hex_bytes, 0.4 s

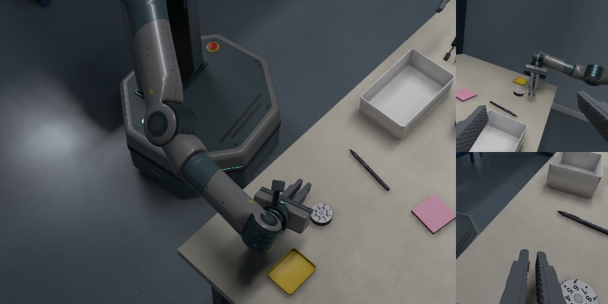R 128 1601 896, 40 56 73, 88 0 -48, 11. L 417 1372 1309, -51 19 -84, -83 -39 41, 128. Camera 1640, -3 85 53, 100 3 0

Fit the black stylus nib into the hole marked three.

77F7F1895800800800EF4800800800800800800000
